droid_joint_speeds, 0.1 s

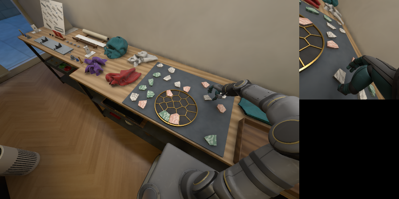R joints 25 30 31 97 15 27 -47, 562 71 77, -2 1 -100, 82 57 -1, 47, tips 13 10 104, 18 69 106, 3 69 105. Torso joints 474. Base. Camera 1 195 635, 49 29 -82, 51 -86 0

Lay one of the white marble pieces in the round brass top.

[-1.16, 0.25, -1.39, -0.55, -0.44, -0.13, 1.83, 0.42, 0.000, 0.000, 0.000, 0.000, 0.000, 0.000, 0.000, 0.000, 0.000, 0.000, 0.000, 0.000, 0.00]
